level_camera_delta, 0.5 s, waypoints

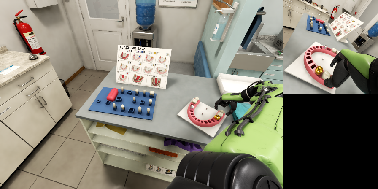R 466 572 497, -5 99 -9, -67 4 74, 29, tips 15 16 125, 15 78 125, 6 44 74, -10 40 66. Base. Head -42 42. Camera 661, 0 67 74, 100 0 0

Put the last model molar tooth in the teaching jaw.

R419460568515488512501t500500500m499500500r500500500 B500500500
